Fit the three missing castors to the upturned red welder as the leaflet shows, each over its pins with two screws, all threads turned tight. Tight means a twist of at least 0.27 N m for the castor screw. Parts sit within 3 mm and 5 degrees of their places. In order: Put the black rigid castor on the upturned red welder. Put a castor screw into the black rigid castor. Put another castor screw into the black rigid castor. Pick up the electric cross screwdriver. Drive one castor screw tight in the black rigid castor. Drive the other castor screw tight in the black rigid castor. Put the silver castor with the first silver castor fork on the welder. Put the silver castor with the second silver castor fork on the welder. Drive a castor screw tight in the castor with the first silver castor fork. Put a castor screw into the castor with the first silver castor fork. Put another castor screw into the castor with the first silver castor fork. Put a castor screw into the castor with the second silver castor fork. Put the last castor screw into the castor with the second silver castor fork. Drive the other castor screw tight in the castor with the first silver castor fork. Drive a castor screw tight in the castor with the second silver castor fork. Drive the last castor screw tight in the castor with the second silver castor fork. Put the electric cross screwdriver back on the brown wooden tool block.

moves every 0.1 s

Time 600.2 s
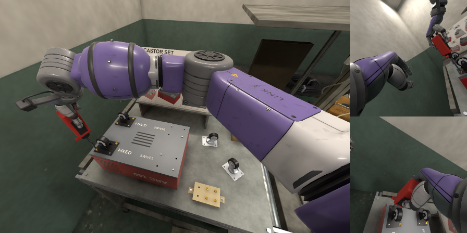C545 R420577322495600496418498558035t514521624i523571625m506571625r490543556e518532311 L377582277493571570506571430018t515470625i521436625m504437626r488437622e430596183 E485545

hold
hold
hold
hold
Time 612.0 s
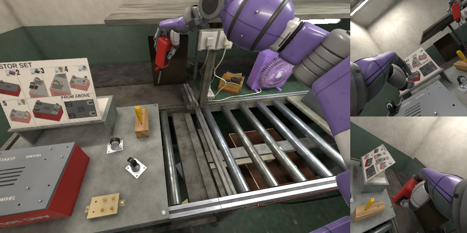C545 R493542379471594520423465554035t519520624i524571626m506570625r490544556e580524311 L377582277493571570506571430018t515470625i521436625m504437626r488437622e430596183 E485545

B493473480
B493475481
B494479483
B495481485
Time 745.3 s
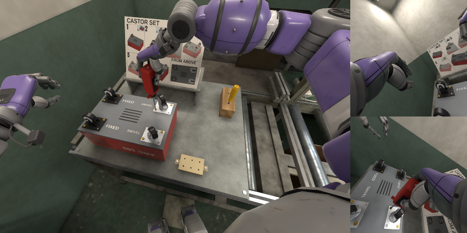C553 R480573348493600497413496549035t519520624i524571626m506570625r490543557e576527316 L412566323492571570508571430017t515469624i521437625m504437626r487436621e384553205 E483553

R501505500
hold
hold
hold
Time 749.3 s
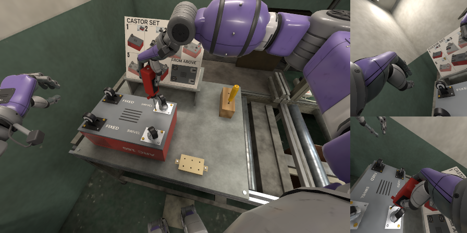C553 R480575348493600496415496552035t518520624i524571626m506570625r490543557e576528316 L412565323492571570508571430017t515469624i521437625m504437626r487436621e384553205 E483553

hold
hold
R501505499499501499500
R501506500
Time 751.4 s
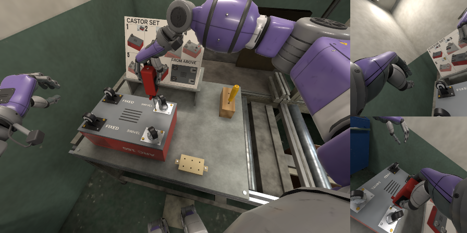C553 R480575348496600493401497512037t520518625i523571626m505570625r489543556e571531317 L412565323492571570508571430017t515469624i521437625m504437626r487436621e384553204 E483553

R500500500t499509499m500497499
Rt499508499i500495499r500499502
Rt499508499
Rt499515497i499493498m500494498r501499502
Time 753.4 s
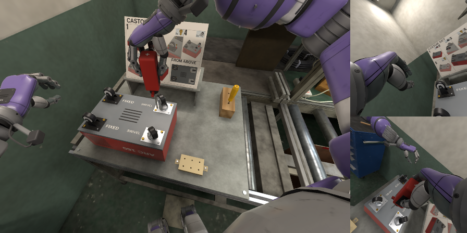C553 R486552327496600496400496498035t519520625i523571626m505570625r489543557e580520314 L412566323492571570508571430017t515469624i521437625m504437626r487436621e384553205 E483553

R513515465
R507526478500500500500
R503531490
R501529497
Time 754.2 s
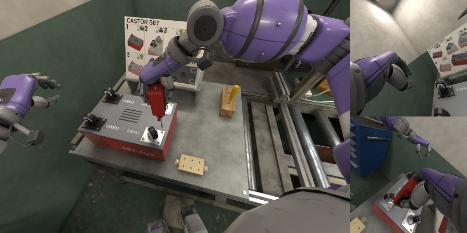C553 R489569318496600497400496499035t518520625i523571626m505570625r489543556e588528310 L412566323492571570508571430017t515469624i521437625m504437626r487436621e384553205 E483553

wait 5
R500500500
R499503499497500500500
R499505498496500500500
R500505498
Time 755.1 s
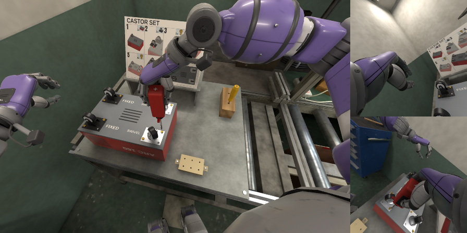C553 R489571318496600494400496499035t518520625i523571626m505570625r489543556e587529310 L412566323492571570508571430017t515469624i521437625m504437626r487436621e384553204 E483553

R500504499
R500505500
R500505500
R500505500
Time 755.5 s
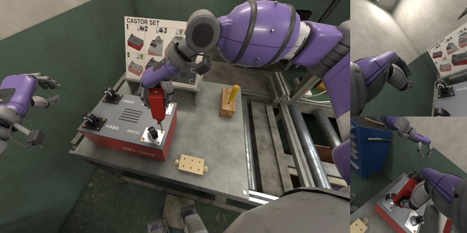C553 R489573318496600493400496499035t518520625i523571626m505570625r489543556e587530310 L412566323492571570508571430017t515469624i521437625m504437626r487436621e384553205 E483553

R500505500
R501506500
hold
R501505500
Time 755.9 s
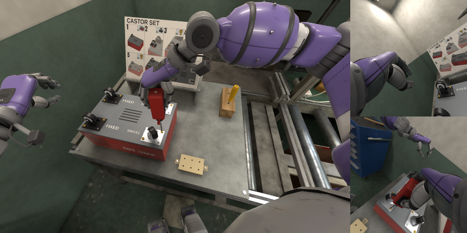C553 R489573318496600494400496499035t518520625i523571626m505570625r489543556e587530310 L412566323492571570508571430017t515469624i521437625m504437626r487436621e384553205 E483553

hold
hold
R501504499
hold
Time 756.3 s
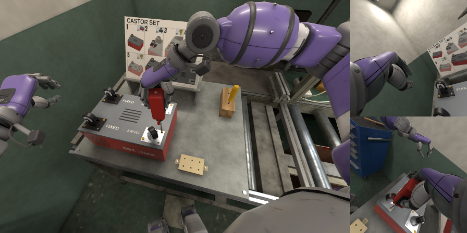C553 R489573318496600493400496499035t518520625i523571626m505570625r489543556e587530310 L412566323492571570508571430017t515469624i521437625m504437626r487436621e384553205 E483553

Rt500540484m500481492
hold
hold
R501504500
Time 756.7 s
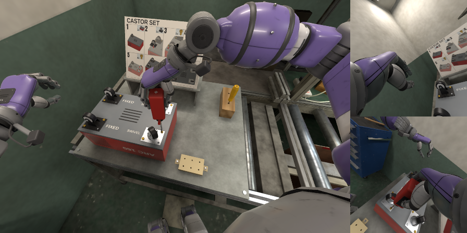C553 R489574318496600493400496499035t515520624i523570625m505570625r489543556e588531310 L412566323492571570508571430017t515469624i521437625m504437626r487436621e384553205 E483553

R500505500t504540485
hold
hold
R501504500
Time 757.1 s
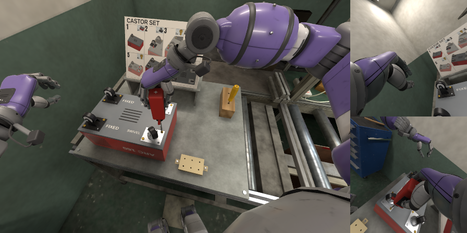C553 R489574318496600494400496499035t516520624i523570625m505570625r489543556e587531310 L412566323492571570508571430017t515469624i521437625m504437626r487436621e384553205 E483553

hold
R501504500
hold
hold
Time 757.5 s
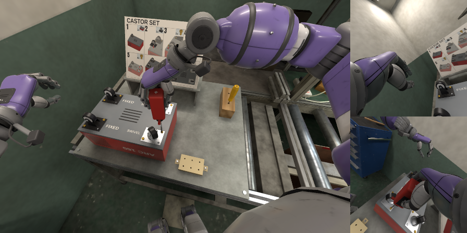C553 R489574318496600494400496499035t516520624i523570625m505570625r489543556e587531310 L412566323492571570508571430017t515469624i521437625m504437626r487436621e384553205 E483553

Rt505541485
R501504500
R501505500
hold
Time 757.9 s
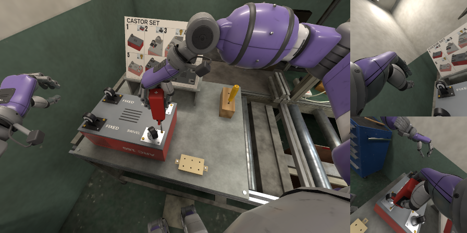C553 R489574318496600494400496499035t517520624i523570625m505570625r489543556e588531310 L412566323492571570508571430017t515469624i521437625m504437626r487436621e384553205 E483553

hold
hold
hold
R500505500499501499500
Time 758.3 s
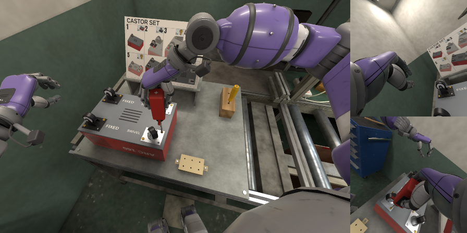C553 R489574318496600494400496499035t517520624i523570625m505570625r489543556e588531310 L412566323492571570508571430017t515469624i521437625m504437626r487436621e384553205 E483553

hold
R501504500
R501504500500500500500
hold
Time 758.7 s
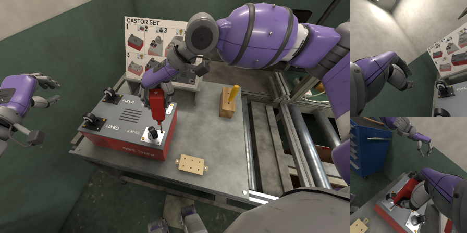C553 R489574318496600493400496500035t517520624i523570625m505570625r489543556e587531310 L412566323492571570508571430017t515469624i521437625m504437626r487436621e384553205 E483553

R501505499500501500500
hold
hold
hold
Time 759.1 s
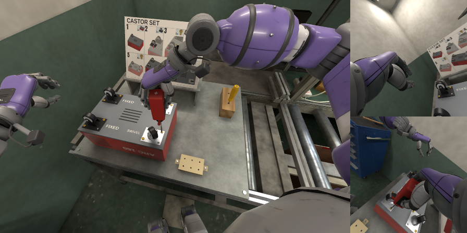C553 R489574318496600493400496501035t517520624i523570625m505570625r489543556e588531310 L412566323492571570508571430017t515469624i521437625m504437626r487436621e384553205 E483553

hold
hold
hold
R501505500500501499500
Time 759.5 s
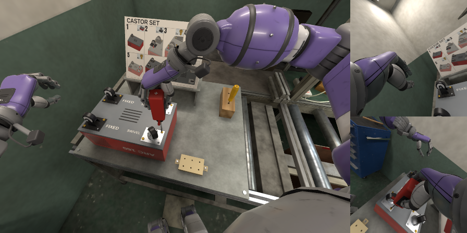C553 R489574318496600493400496501035t517520624i523570625m505570625r489543556e588531310 L412566323492571570508571430017t515469624i521437625m504437626r487436621e384553205 E483553

hold
hold
hold
hold
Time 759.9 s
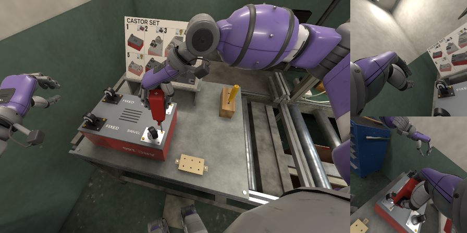C553 R489575318496600493400496501035t517520624i523570625m505570625r489543556e588531310 L412566323492571570508571430017t515469624i521437625m504437626r487436621e384553205 E483553

Rt505541485m500481493
R500505500500501500500
hold
R501504500
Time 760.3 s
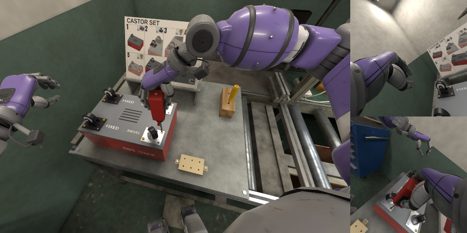C553 R489575318496600494400496502035t518520624i524570625m506570625r489543556e588531310 L412566323492571570508571430017t515469624i521437625m504437626r487436621e384553205 E483553

hold
hold
R501505501499501499500
hold
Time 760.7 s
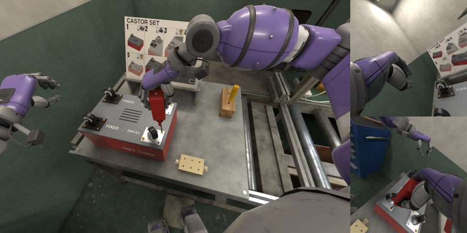C553 R489575318496600493400496502035t513520624i524570625m507572626r489543556e588531310 L412566323492571570508571430017t515469624i521437625m504437626r487436621e384553205 E483553

R501504501t511541484m498478491
R501504501500502500500
R500499501500500500500t517541484
hold
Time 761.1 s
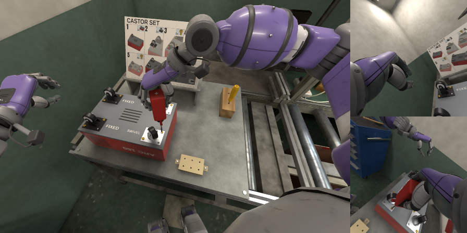C553 R489575317497600492400497500035t509520624i525568625m507572626r489543556e587531310 L412566323492571570508571430017t515469624i521437625m504437626r487436621e384553205 E483553

Rt518542484
hold
Rt519542483
Rt520540485i496482494m498479492
R500500501501495500500t519533490i496486496m498483494
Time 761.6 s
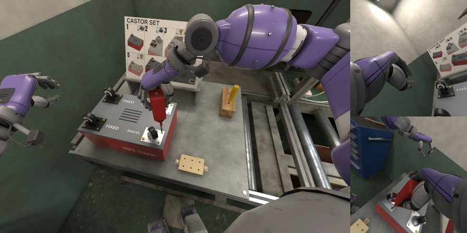C553 R489575317497600492400497499035t510520624i524568625m507572626r489543556e587531310 L412565323492571570508571430017t515469624i521437625m504437626r487436621e384553205 E483553

R499500502501488500500t516524494i497490497m498487496
R498500502500484500500t512519496i498493498m499489497
R498500502500483500500t509516497i499494498m499491497
R498500501500483500500t506513498i499494499m500493498
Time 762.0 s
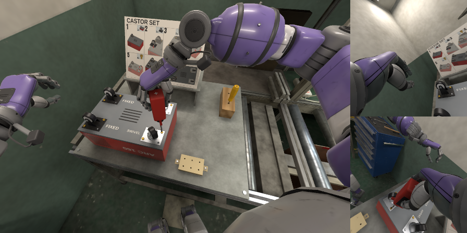C553 R488575318498600492403496474037t518519624i523571625m506570626r489543556e583533312 L412565323492571570508571430017t515469624i521437625m504437626r487436621e384553205 E483553

R498500500500484500500t503511498i500494499m500495498
R499500500500489500500t500510499i500495499m500496499
Rt498509499m500497499r500500501
R500500500
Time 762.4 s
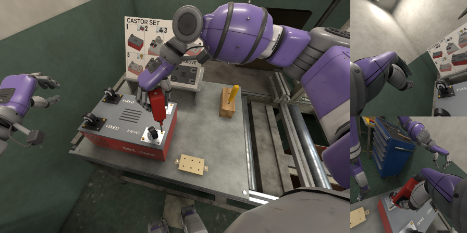C553 R488575318500600492409496459038t520518625i523571625m506570625r489543556e579534314 L412565323492571570508571430017t515469624i521437625m504437626r487436621e384553205 E484553

Rt499509499r501499502
Rt499512498m500496499r501499502
Rt500523495i499489498m500491497r500499502
Rt502536488i498483495m500484494
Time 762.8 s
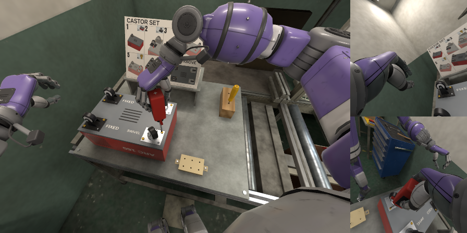C553 R488575318500600492409497459037t518519625i523571625m506570625r490542559e579534314 L412566323492571570508571430017t515469624i521437625m504437626r487436621e384553205 E483553

Rt503542484i498479493m500481492r500501499
R500500500500499500500r500501498
R500499500500497500500m499480492
R499498499499494499500t502540485i498478494
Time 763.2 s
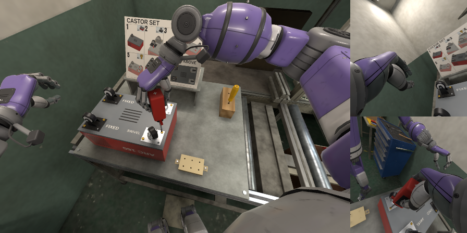C553 R488575318500600492410497456035t519520624i523571625m506570625r490543557e579534314 L412566323492571570508571430017t515469624i521437625m504437626r487436621e384553205 E483553

R499493498499491499500
R499485499500490500500
R499469501500493500500e492484504
R499456502e493476504
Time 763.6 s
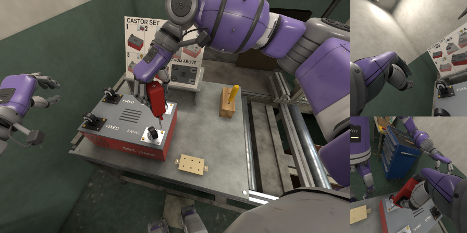C553 R488565318502600492416497446035t519520625i524571626m506570625r490543557e575531316 L412565323492571570508571430017t515469624i521437625m504437626r487436621e384553204 E483553

R497455500500502500500e495477503
R494464498500506500500e497482502
R488478494501512500500e498486500
R483491490502516500500
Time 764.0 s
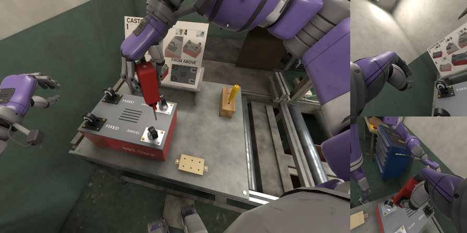C553 R484552316501600493409498458035t519520625i524571626m506570625r490543557e573523317 L412565323492571570508571430017t515469624i521437625m504437626r487436621e384553205 E483553

R481497488502518501500
R480499488501518501500
R480498488501518501500
R481500488502518501500
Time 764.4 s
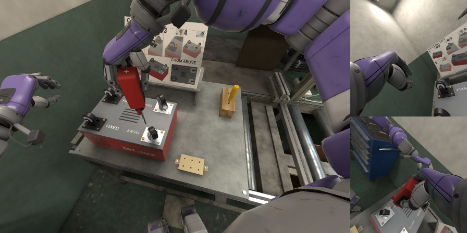C553 R475552311498600495401498484035t519520625i524571626m506570625r490543557e572519317 L412566323492571570508571430017t515469624i521437625m504437626r487436621e384553205 E483553

R484509490502515501500
R488520492501512501500e496500502
R493528496500507501500e498507501
R498531500e501513501
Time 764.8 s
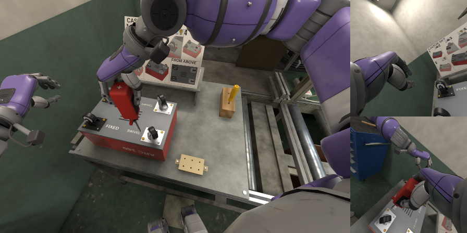C553 R470562309497600497400497499035t519520625i524571626m506570625r490543557e570519318 L412566323492571570508571430017t515469624i521437625m504437626r487436621e384553205 E483553

R501526501e502513500
R501522501e502512500
R500510500t501541484m500481492r500501499e501505500
R500503500
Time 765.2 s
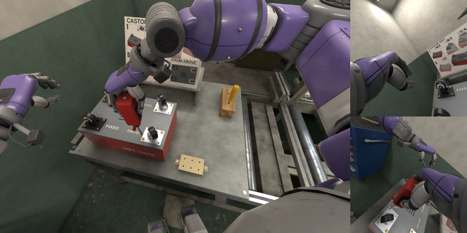C553 R470569309497600497400497498035t518520625i524571626m506570625r490543556e570524318 L412566323492571570508571430017t515469624i521437625m504437626r487436621e384553204 E483553

hold
hold
hold
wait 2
R501501501499500500500
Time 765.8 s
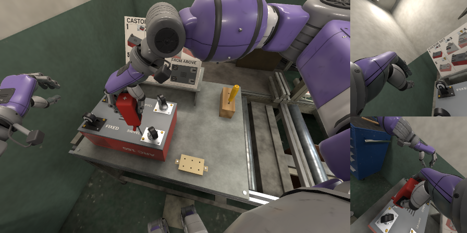C553 R470569309497600497400497498035t518520625i524571626m507570625r490544556e570524318 L412565323492571570508571430017t515469624i521437625m504437626r487436621e384553204 E483553

R502503502497501500500
R502504503496501501500
R501504502
R500505501499500500500
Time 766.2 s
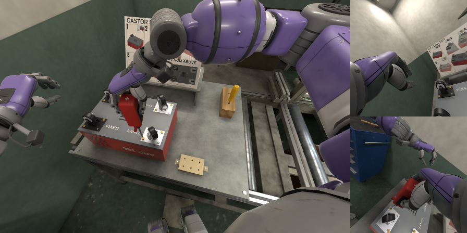C553 R471571310496600493400496499035t518520625i524571626m507570625r490544556e571526317 L412565323492571570508571430017t515469624i521437625m504437626r487436621e384553204 E483553

R500505500
R500505500
R500505500
R500505500
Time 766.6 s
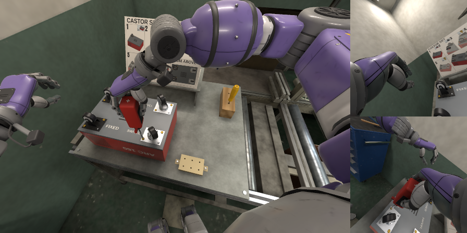C553 R471573310496600492400495499035t518520625i524571626m507570625r490544556e571527317 L412565323492571570508571430017t515469624i521437625m504437626r487436621e384553205 E483553

R500506500
hold
R501505500
hold
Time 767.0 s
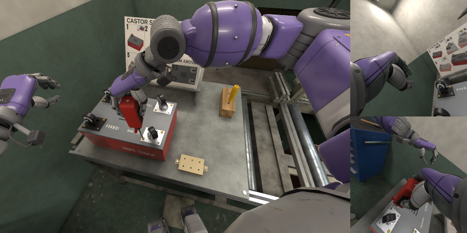C553 R471574310495600492400495499035t518520625i524571626m507570625r490544556e571527318 L412566323492571570508571430017t515469624i521437625m504437626r487436621e384553205 E483553

Rt503541484
R501504499
hold
hold
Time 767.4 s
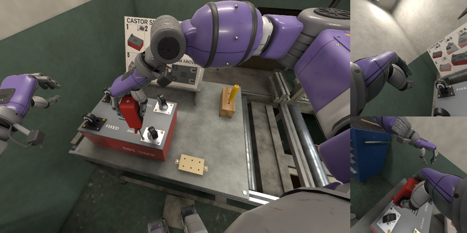C553 R471574310495600492400495499035t518520625i524571626m507570625r490544556e571527317 L412566323492571570508571430017t515469624i521437625m504437626r487436621e384553205 E483553

hold
hold
R500504500
hold
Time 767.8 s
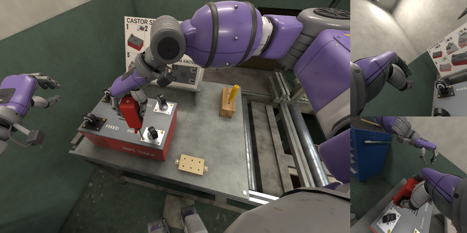C553 R471574310495600493400495499035t518520625i524571626m507570625r490544556e571527317 L412566323492571570508571430017t515469624i521437625m504437626r487436621e384553205 E483553

R501504500
R501505500
hold
hold
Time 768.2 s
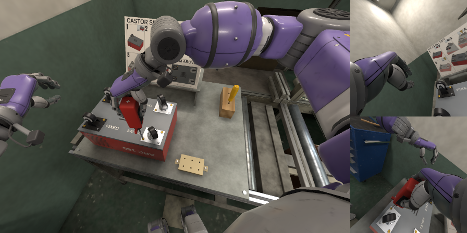C553 R471574310495600493400495499035t518520625i524571626m507570625r490544556e571527317 L412565323492571570508571430017t515469624i521437625m504437626r487436621e384553205 E483553

hold
hold
hold
Rt504541485i497478493
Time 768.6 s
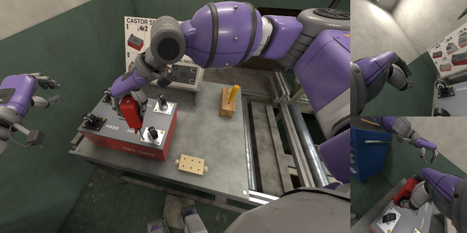C553 R471574310495600493400495499035t518520625i524571626m507570625r490544556e571527317 L412566323492571570508571430017t515469624i521437625m504437626r487436621e384553205 E483553

hold
hold
hold
hold
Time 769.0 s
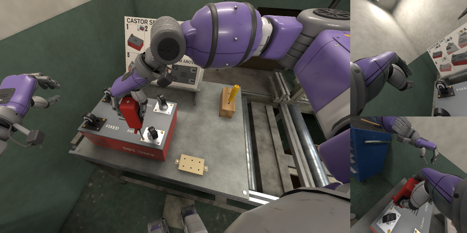C553 R471574310496600493400495499035t519520625i523571626m507570625r490544556e571527317 L412565323492571570508571430017t515469624i521437625m504437626r487436621e384553205 E483553

R501505500500501499500
hold
hold
hold
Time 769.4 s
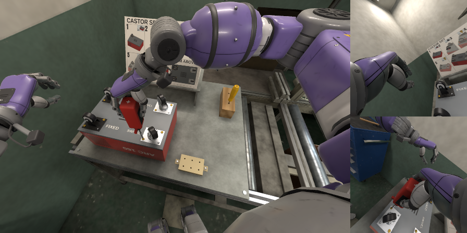C553 R471574310496600493400496500035t519520625i523571626m507570625r490544556e571527317 L412565323492571570508571430017t515469624i521437625m504437626r487436621e384553205 E483553

hold
hold
R500504500500501500500
hold
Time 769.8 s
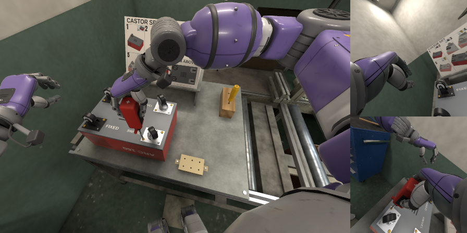C553 R471574310495600493400495501035t519520625i523571626m507570625r490544556e571527317 L412565323492571570508571430017t515469624i521437625m504437626r487436621e384553205 E483553

R501505500
hold
Rt501541484m499482493
R501504500499501499500
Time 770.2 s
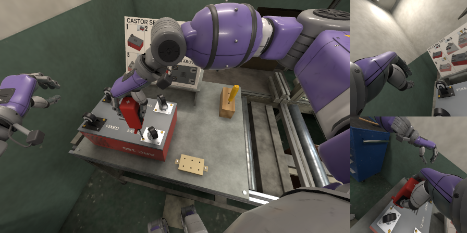C553 R471575310495600493400495501035t519520625i523571626m506570625r490544556e571528317 L412565323492571570508571430017t515469624i521437625m504437626r487436621e384553205 E483553

hold
R500505500
hold
hold
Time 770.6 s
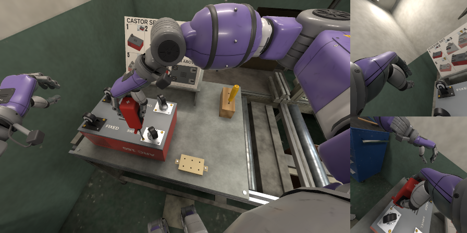C553 R471575310496600492400496502035t519520625i523571626m506570625r490544556e571528317 L412565323492571570508571430017t515469624i521437625m504437626r487436621e384553205 E483553

hold
hold
R501504499500501499500
hold
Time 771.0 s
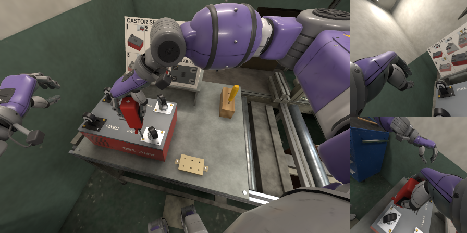C553 R471575310496600492400496503035t515520624i524571626m507571625r490544556e571527317 L412565323492571570508571430017t515469624i521437625m504437626r487436621e384553205 E483553

R501505500
hold
hold
Rt508540484i498479493m499479492
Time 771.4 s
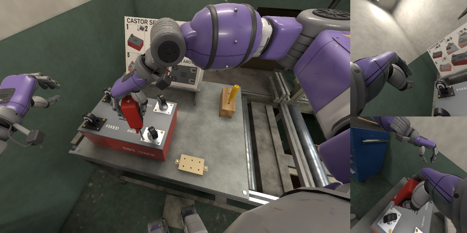C553 R471575310496600492400496502035t510520624i524569625m507572625r490544556e571528318 L412565323492571570508571430017t515469624i521437625m504437626r487436621e384553205 E483553

hold
R501504501500502500500t515541485i497481494m497477492
R501504502
R500499501500500500500t519542484i496483495
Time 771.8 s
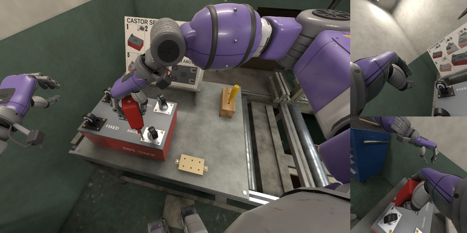C553 R471575309496600491400496501035t508520624i526567625m507572626r489544556e571528318 L412565323492571570508571430017t515469624i521437625m504437626r487436621e384553205 E483553

hold
R500500501t520542483i496482494m498477491
hold
Rt521543483
Rt521541484i496483494m497479492
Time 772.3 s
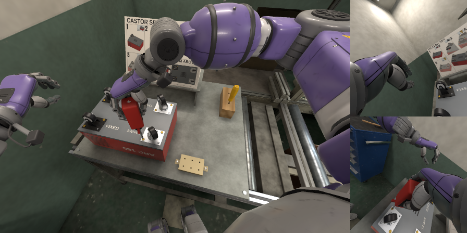C553 R471575309496600491400496499035t509520624i525568625m508572626r490544556e571528317 L412565323492571570508571430017t515469624i521437625m504437626r487436621e384553204 E483553

R500500501501496500500t520534489i496487496m497482494
R499500502500488500500t517525494i497491497m497486496
R498500503500485500500t514519496i498493498m498489497
R498500503500484500500t510516498i498494499m499492498
